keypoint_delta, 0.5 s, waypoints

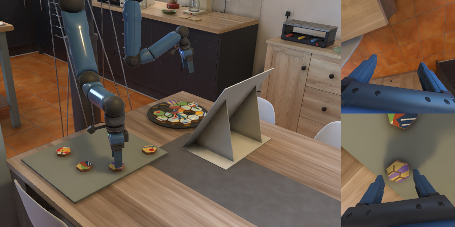R -187 774 1197, 1 100 0, -27 0 96, 66. L 125 704 2102, 21 97 6, -29 0 96, 94. Base. Camera 1568, 1 43 90, 100 -3 0

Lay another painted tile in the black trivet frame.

R499524500493500519504500481 L500500500500501500500500500 B500500500
